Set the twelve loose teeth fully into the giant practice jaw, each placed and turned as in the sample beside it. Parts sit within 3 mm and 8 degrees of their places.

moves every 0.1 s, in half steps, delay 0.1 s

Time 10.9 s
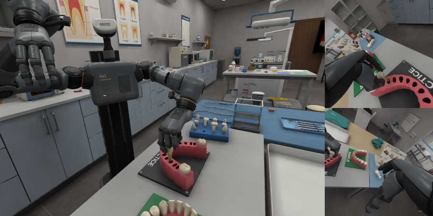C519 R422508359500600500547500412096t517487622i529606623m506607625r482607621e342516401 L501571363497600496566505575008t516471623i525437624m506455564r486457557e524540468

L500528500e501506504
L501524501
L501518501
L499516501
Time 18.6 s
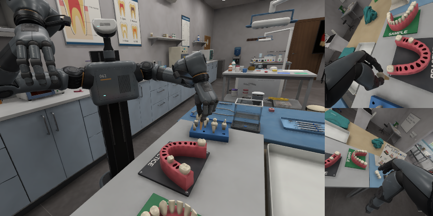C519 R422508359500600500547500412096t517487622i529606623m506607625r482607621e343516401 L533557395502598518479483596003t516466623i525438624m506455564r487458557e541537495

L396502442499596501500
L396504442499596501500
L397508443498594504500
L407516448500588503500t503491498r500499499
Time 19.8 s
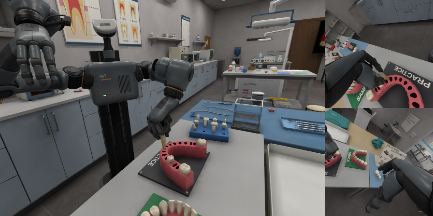C519 R422507359500600500547500412096t517487622i529606623m506607625r482607621e343516401 L495563372515599504585485550003t516466623i525438624m506455564r486457556e522534464

L501502501498506504500
L503506503496508504500
L504510504497508503500
L503518503
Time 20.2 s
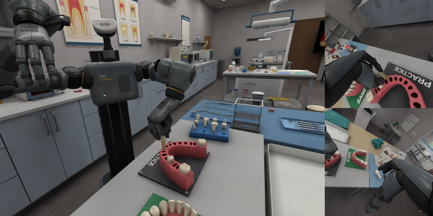C519 R422507359500600500547500412096t517487622i529606623m506607625r482607621e342516401 L495564372513599502587488547003t516466623i525438624m506455564r486457556e522535465

L500526500
L497532500
L500532500
L500530500
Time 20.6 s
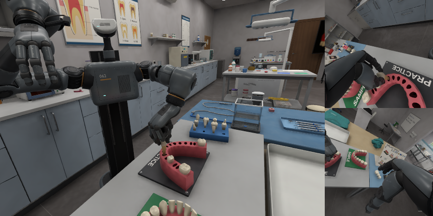C519 R422508359500600500547500412096t517487622i529606623m506607625r482607621e342516401 L495570373513599502588488546003t516466623i525438624m506455564r486457556e522537465

L500530500
L499526501
R500500500 L500522500
L500518500
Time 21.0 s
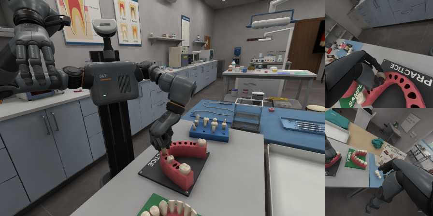C519 R422507359500600500547500412096t517487622i529606623m506607625r482607621e342516401 L496576373513599502588488546003t516466623i525438624m506455563r486457556e522540466

L500514500
L501510501
L501508501
hold
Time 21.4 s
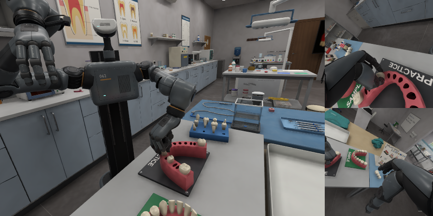C519 R422508359500600500547500412096t517487622i529606623m506607625r482607621e342516401 L496579373513599502588488546003t516466623i525438624m506455563r486457556e521542466

hold
hold
L499500501t502496499i500504499
Lt500499500i500501500
Lt500501500i500499500
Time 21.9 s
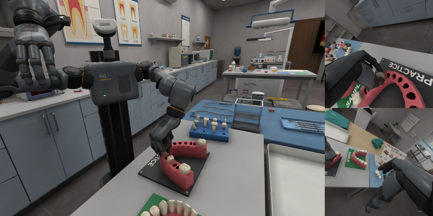C519 R422508359500600500547500412096t517487622i529606623m506607625r482607621e342516401 L496579373513599502588488546004t516467623i525438624m506455563r486457556e521542467

L500498500t500501500i500498500
L500492500t500502500i500498500
L501482501t500503500i500497500
L505464506499498501500t500507500i500495500m500501504r500502504
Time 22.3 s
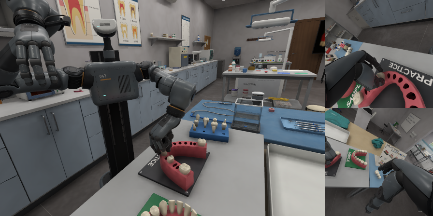C519 R422508359500600500547500412096t517487622i529606623m506607625r482607621e342516401 L496578373513599502588488546007t516469624i525436625m506455563r486457556e521542466

L515454516499494501500t501506500i500497500m500500506r500503506
L541462538500486503500i500498500m500500506r500502507e541492541
L566480561501476504500t501502500m500500506r500501506
L585492579500470506500m500500505r500500504
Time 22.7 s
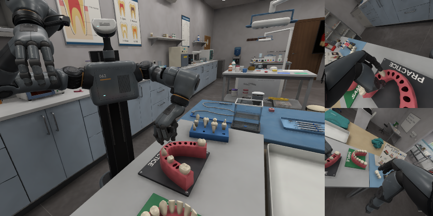C519 R421508358500600501547500412096t517487622i529606623m506607625r482607621e342516401 L502570378511599502584489553015t517475624i525432625m506456570r487460563e526540471

R504500502 L595498589498466507500m500500504r500500503
L596498591498464504500m500500502
R499500501 L595500589498464504500
L595500589500466506500
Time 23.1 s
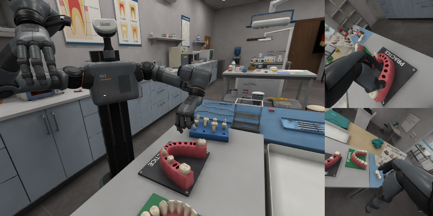C519 R422508359500600500547500412096t517487622i529606623m506607625r482607621e343516401 L522569398507600503568493573016t517476624i525432625m506456574r487460566e539543494

L595500589500466506500
L595500589498466504500
L596502591497466503500e505472613
L596504591496464504500e497466610
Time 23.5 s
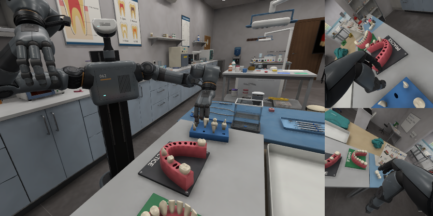C519 R422508359500600500547500412096t517487622i529606623m506607625r482607621e342516401 L542570418502600502547497588016t517476624i525432625m506456574r487460567e543542520

L595508589496464504500e490464597
L588518582497468503500e483476584
L574526570499474501500e483488563
L550524547500482503500e488494539
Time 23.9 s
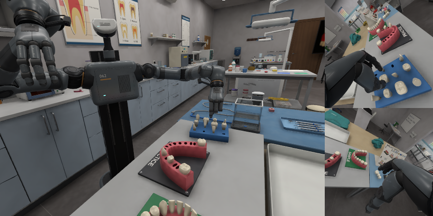C519 R422508359500600500547500412096t517487622i529606623m506607625r482607621e342516401 L562572437500600498523502597016t517476624i525432625m506456574r487460567e541535542

L528516526501490501500
R499500499 L510508510501496499500
L501502501
hold
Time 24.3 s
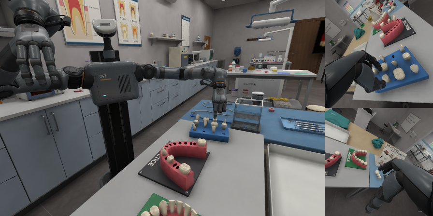C519 R422508359500600500547500412096t517487622i529606623m506607625r482607621e342516401 L567575442499600498516502599016t517476624i525432625m506456574r487460567e539534548

L500500500
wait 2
L500506500
L500512500
L499518501
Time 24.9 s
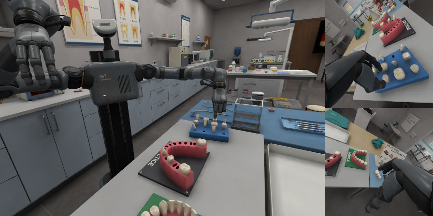C519 R422508359500600500547500412096t517487622i529606623m506607625r482607621e342516401 L567576442500600499517501599016t517476624i525432625m506456574r487460567e539534547

L499522501
L500520500
L500518500
L500514500
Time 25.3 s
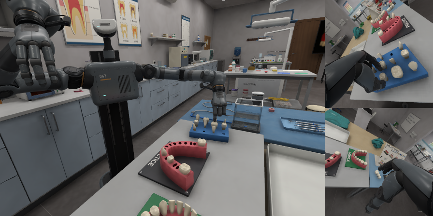C519 R422508359500600500547500412096t517487622i529606623m506607625r482607621e342516401 L567580442500600499517501599016t517476624i525432625m506456574r487460567e539536548

L500512500
hold
L500502500
hold
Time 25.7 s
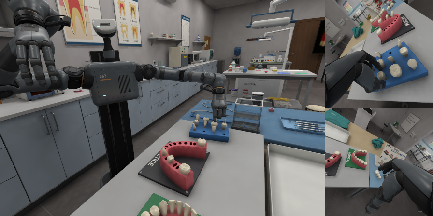C519 R422508359500600500547500412096t517487622i529606623m506607625r482607621e342516401 L567582442500600499517501599016t517476624i525432625m506456574r487460567e539537548

hold
Lt500495500i500504500
L500500500
Lt500495500
Lt500499500
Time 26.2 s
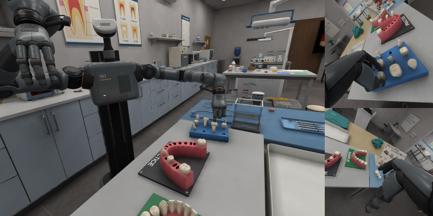C519 R422508359500600500547500412096t517487622i529606623m506607625r482607621e342516401 L567583442500600499517501599011t517472624i525435625m506456574r487460567e539537548

Lt500497499i500503499
Lt501494498i500507498m500500497r500500497
L500496500t501496499i500504499
L500486500m500500497r500500497
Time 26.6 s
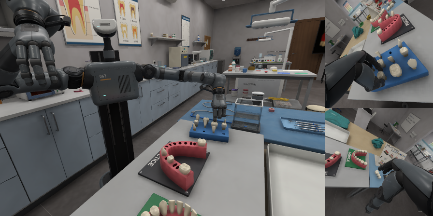C519 R422508359500600500547500412096t517487622i529606623m506607625r482607621e342516401 L567583442500600499517501599009t517471623i525436624m506456573r487460565e539537548

L497462497i500504499m500500497r500500497
L493434496500498500500m500500497r500500497
L475416479500494500500t501496499m500500497
L449412455500490500500t500495499m500500497r500499498
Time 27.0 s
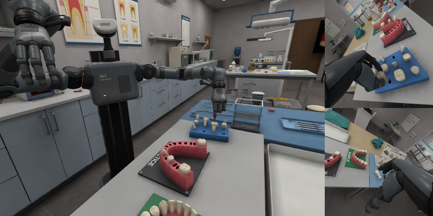C519 R422508359500600500547500412096t517487622i529606623m506607625r482607621e342516401 L566572441500600498515502599009t517471623i525435624m506456569r487460561e539534547

L424430431500484500500
L408462417500480500500i500505499r500499498
L399484408499478501500t501494499i499506499m500500499r500499498
L397494405499478501500t502493498i500507498m500500498
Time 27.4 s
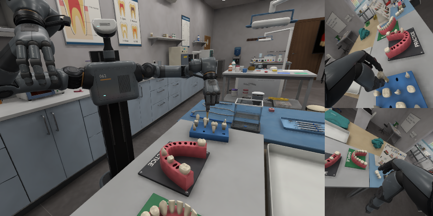C519 R422508359500600500547500412096t517487622i529606623m506607625r482607621e342516401 L549560425500600499503501600009t516471623i525435625m506456567r487459559e543529539

L397500405499478501500t502492498i499508497m500499498r500499498
L394504405499478501500t502491498i499509497m500499498
L398510409500480500500
L406520415499480499500
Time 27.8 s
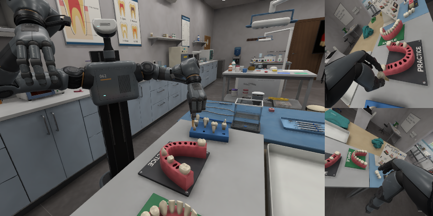C519 R422508359500600500547500412096t517487622i529606623m506607625r482607621e342516401 L527560404500600499486501599009t516470623i525436624m506455564r486457557e545537517

L427524434497484500500
L456518462499492501500
L481510482499496501500
R503498503
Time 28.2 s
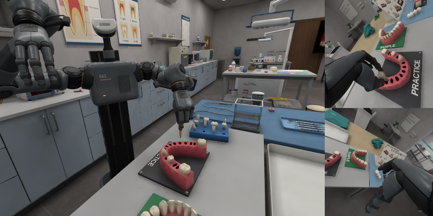C519 R421508358500600500547500412096t517487622i529606623m506607625r482607621e342516401 L513564391500600498476502597009t516470623i525436624m506455564r486457557e540542498

L501502501
hold
L500500500
L500502500500498500500
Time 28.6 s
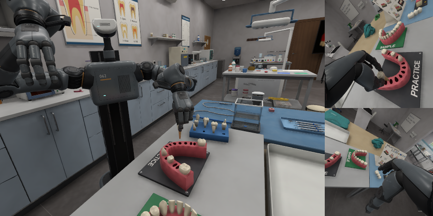C519 R422508359500600500547500412096t517487622i529606623m506607625r482607621e343516401 L513564391500600498476502597009t516470623i525436624m506455564r486457557e540543497

L500508500500494500500
L499516501499494499500
L499524501499496499500
L499528501
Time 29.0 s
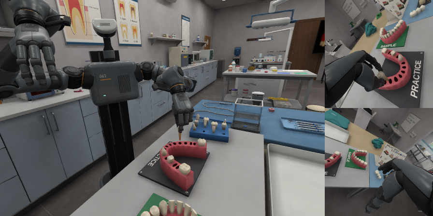C519 R422508359500600500547500412096t517487622i529606623m506607625r482607621e343516401 L513567391501600497472503596009t516470623i525436624m506455564r486457557e540544497

L500530500
L499530499
L500528500
L500526500
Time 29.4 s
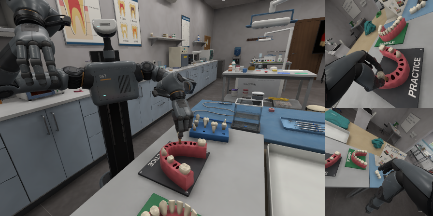C519 R422508359500600500547500412096t517487622i529606623m506607625r482607621e343516401 L513573391501600497472503596009t516470623i525436624m506455564r486457557e539547498

L500522500500498500500
L500518500
L500514500500500500500
L500510500
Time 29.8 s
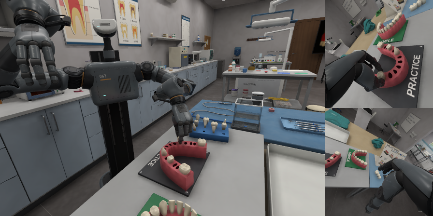C519 R422508359500600500547500412096t517487622i529606623m506607625r482607621e343516401 L513578391501600497471503596009t516470623i525436624m506455564r486457557e538549499

L500508500
L500506500
hold
hold
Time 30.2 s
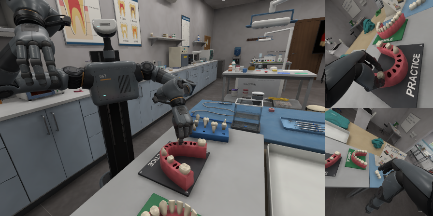C519 R422508359500600500547500412096t517487622i529606623m506607625r482607621e343516401 L513580391501600497472503596009t516470623i525436624m506455564r486457557e538550499

hold
Lt502496499i500504499
L499502501t501500500i500501500
L499500501t500501500i500499500
L500498500t500502500i500498500
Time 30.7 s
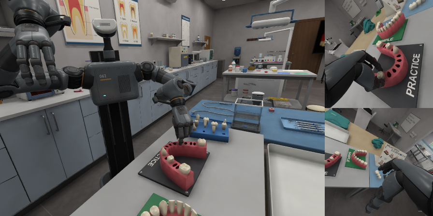C519 R422508359500600500547500412096t517487622i529606623m506607625r482607621e343516401 L513580391501600497472503596010t516471623i525435625m506455564r486457557e538550499

L501492501t500502500i500498500
L503482506500496500500t500503500i500497500
L512464522497482500500t500504500i500498500m500501503r500501502
L524452543492464500500m500501506r500501505
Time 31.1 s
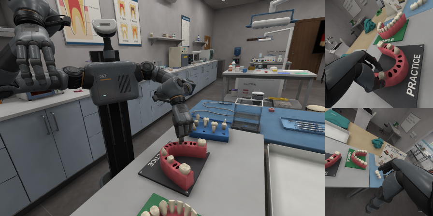C519 R422508359500600500547500412096t517487622i529606623m506607625r482607621e343516401 L513577392501600497469503595014t516474623i525432624m506455564r486457557e538549500

L539462573489442497500i500499500m500502507r500501505e514494550
L551478595486422494500t501501500m500500507r500501506e511500558
L558494605483412491500m500500505r500501505e504510557
L559508604485410490500r500501504e496518542
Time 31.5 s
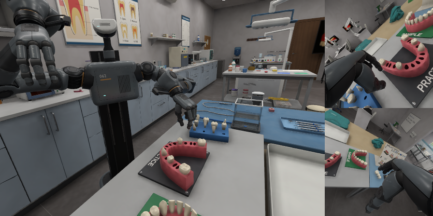C519 R422507359500600500547500412096t517487622i529606623m506607625r482607621e343516401 L523569409507599488429513569016t517476623i526431625m506456572r487459564e541548509

L554524595489416488500e492524527
R499500499 L544532582493428487500m500500501e492522518
L530526555496450490500i500499500e503494506
L516516529500472494500e514468500
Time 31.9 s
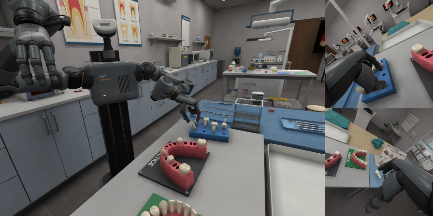C519 R422507359500600500547500412096t517487622i529606623m506607625r482607621e343516401 L533574428523597488405525519017t517477623i526431625m506456575r487460566e540553517

L508508512e511470498
Le504488499
L500502503
hold
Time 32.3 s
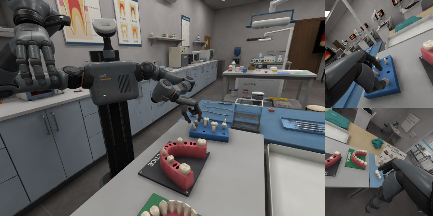C519 R422507359500600500547500412096t517487622i529606623m506607625r482607621e342516401 L535576430525596490404526511017t517477623i526430625m506456575r487460566e541548517

L500500500t500498500i500501500
L500506500499498499500
L500512500t500494499i499505499m500500498r500500499
L500518500t500501500i500500501m500499500r500500501
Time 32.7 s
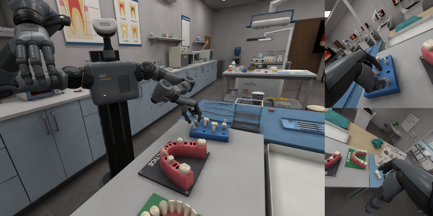C519 R422507359500600500547500412096t517487622i529606623m506607625r482607621e342516401 L535576431526596490404527510015t517475623i526431624m506456575r487460566e541548517

L501522501t500497500i500502500m500500499r500499500
L501522501t500502501i500500501m500500501r500500501
L500520500t500498500i500503499
L500514500t500501500i500500501
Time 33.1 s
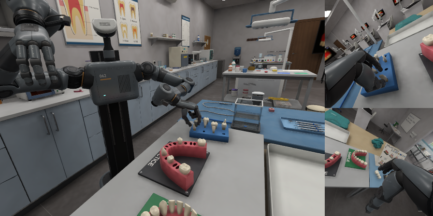C519 R422507359500600500547500412096t517487622i529606623m506607625r482607621e342516401 L535581431526596490404527510013t517474623i525433625m506456574r487460567e541549518

L500510500t500501500i500499500
L500506500i500499500
L500504500
hold
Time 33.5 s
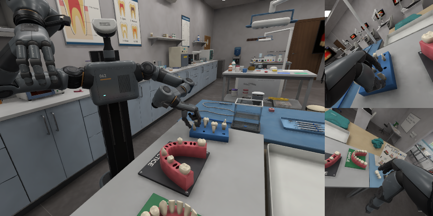C519 R422507359500600500547500412096t517487622i529606623m506607625r482607621e342516401 L535583431526596490404527510013t517474623i525433625m506456575r487460567e540550518

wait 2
Lt500495500i500504500
hold
Li500504500
Lt500496500i500505500
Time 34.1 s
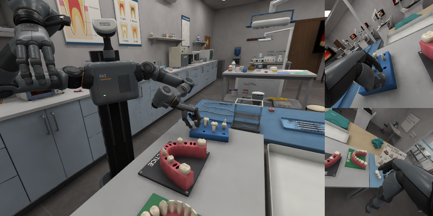C519 R422507359500600500547500412096t517487622i529606623m506607625r482607621e342516401 L535583431526596490404527510009t517471623i525436625m506456575r487460567e540550518

Lt500496500
Li500505500
Lt500496500i500505500
Lt500499499i500502499
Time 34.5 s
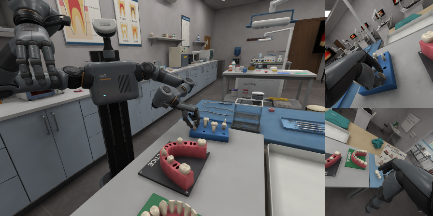C519 R422507359500600500547500412096t517487622i529606623m506607625r482607621e342516401 L535583431526596490404527510003t517467624i525440625m506456575r487460567e540550518

Lt501495498i500505498m500500499r500500498
Lt501491497i499508496m500500497r500500497
L500494500t501490497i499509497r500500497
L499486501m500500497r500500497
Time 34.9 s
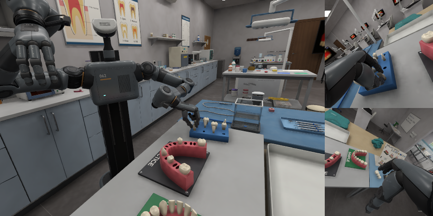C519 R422507359500600500547500412096t517487622i529606623m506607625r482607621e342516401 L535583431526596490404527510001t517466623i524442624m506456574r487460565e540550518

L496462498m500500497r500500497e509478489
L492430491t503491498m500500497r500500497e525428474
L484420480m500500497r500500497e530384456
L471434467501498501500e519376438
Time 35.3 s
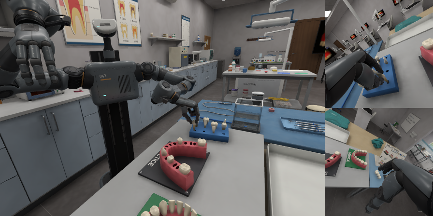C519 R422507359500600500547500412096t517487622i529606623m506607625r482607621e343516401 L534575430526596489404527510000t516466623i524443624m506456570r487460562e543543516

L464450459m500500497r500499497e503398434
L458454452500496503500e492408428
L440466430500496503500m500500497r500499498e475420400
L418478404500496503500e449430370
